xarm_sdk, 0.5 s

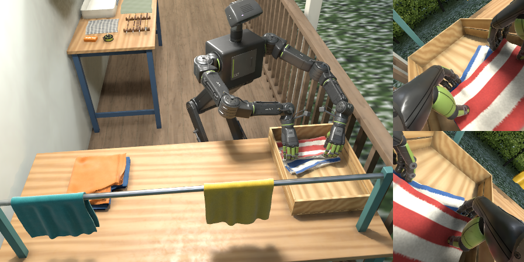R 563 -31 856, 4 3 -100, 90 -44 2, 53, tips 15 12 124, 21 80 126, 3 79 126, -14 81 122, -29 82 111. L 642 124 858, -10 -19 -98, -72 69 -6, 55, tips 15 -11 125, 21 -81 126, 4 -82 126, -13 -79 123, -29 -81 111. Base. Camera 1407 -1050 2119, -65 37 -66, 52 86 -3
right.set_servo_cartesian([563.5, -30.5, 855.6, 178.6, -2.5, 64.0])
right.set_gripper_position(467)
right.move_thumb(15.3, 11.5, 124.4)
right.move_index(20.7, 79.9, 126.1)
right.move_middle(3.5, 78.8, 125.8)
right.move_ring(-13.6, 80.9, 122.0)
right.move_little(-28.7, 81.9, 110.7)
left.set_servo_cartesian([642.1, 123.8, 857.7, -176.6, -11.8, -134.8])
left.set_gripper_position(490)
left.move_thumb(14.7, -11.2, 125.0)
left.move_index(21.5, -81.1, 125.8)
left.move_middle(4.3, -81.9, 126.1)
left.move_ring(-12.9, -79.4, 122.7)
left.move_little(-29.1, -80.9, 110.6)
base.move(0.0, 0.0, 0.0)

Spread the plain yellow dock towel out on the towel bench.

right.set_servo_cartesian([572.0, -34.8, 855.7, 178.6, -2.5, 64.0])
right.set_gripper_position(518)
right.move_thumb(15.4, 9.8, 124.7)
right.move_index(21.2, 83.8, 125.8)
right.move_middle(4.0, 83.6, 125.3)
right.move_ring(-12.8, 83.5, 121.6)
right.move_little(-28.0, 85.8, 108.9)
left.set_servo_cartesian([649.5, 118.0, 857.6, -176.6, -11.8, -134.8])
left.set_gripper_position(518)
left.move_thumb(14.9, -9.7, 124.5)
left.move_index(20.8, -83.3, 125.2)
left.move_middle(4.2, -84.2, 126.0)
left.move_ring(-12.3, -83.3, 121.3)
left.move_little(-27.3, -85.7, 108.9)
base.move(0.0, 0.1, 0.0)
